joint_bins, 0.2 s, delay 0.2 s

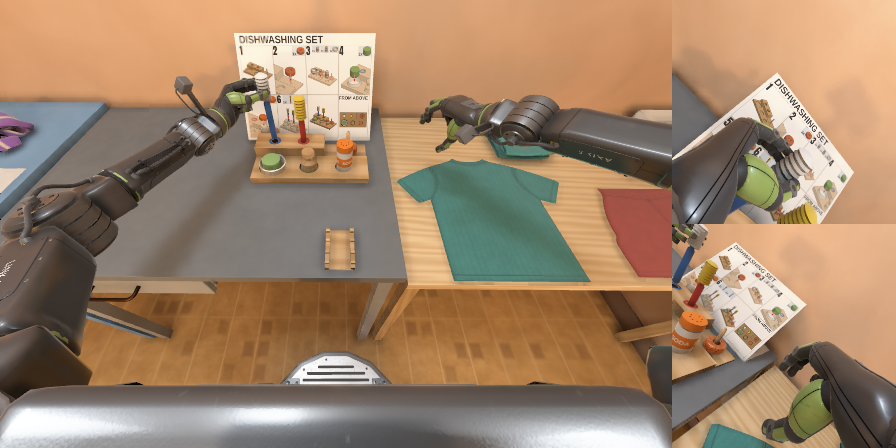R joints 99 56 -109 92 -120 19 -142, 639 -245 1001, 40 17 -90, 83 35 43, 67, tips 15 6 124, 24 88 126, 6 87 125, -10 40 66, -21 39 60. L joints 69 36 -76 55 38 11 127, 762 194 1049, 48 -88 1, -88 -48 1, 25, tips 15 -26 124, 24 -66 126, 7 -66 125, -10 -43 56, -22 -42 51. Torso joints 414. Base. Head 0 54. Camera 97 0 1373, 58 0 -82, 0 -100 0

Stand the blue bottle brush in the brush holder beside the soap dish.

128 128 128 128 128 128 128 177 128 128 128 128 128 128 128 128 128 128 128 128 128 128 128 126 127 129 127 128 129 126 28 128 128 128 128 128 128 128 128 128 128 128 128 128 128 128 128 128 128 128 128 128
